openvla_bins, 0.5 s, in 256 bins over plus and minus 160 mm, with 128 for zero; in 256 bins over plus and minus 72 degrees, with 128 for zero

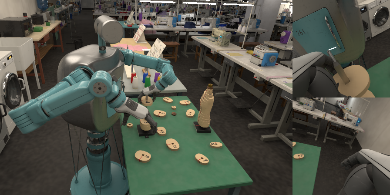R -26 104 765, 5 71 70, 96 17 -24, 96, tips 15 -11 123, 21 103 125, 4 104 125. L 7 18 1320, -11 70 71, 98 -5 20, 66, tips 16 -8 125, 21 -90 126, 4 -89 125. Base. Camera 866, 4 -89 -46

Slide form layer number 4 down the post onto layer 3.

128 128 128 128 128 128 255 128 128 128 128 128 128 128 128 128 124 201 167 128 128 128 137 128 128 128 128 128 128 128 128 128 128 128 128
